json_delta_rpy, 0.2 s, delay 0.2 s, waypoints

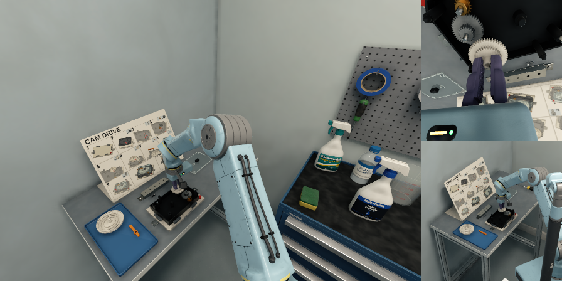R 623 71 83, 0 0 -100, -36 93 -1, 11. Base. Camera 23 152 682, 79 -31 -53, -37 -93 0

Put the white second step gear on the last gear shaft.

{"arm": {"position": {"x": 1.3, "y": 0.3, "z": -5.9}, "rotation": {"roll": 0.0, "pitch": 0.0, "yaw": -0.4}, "grip": 0.00}, "base": {"forward": -0.2, "left": 0.0, "turn_left": 0.0}}
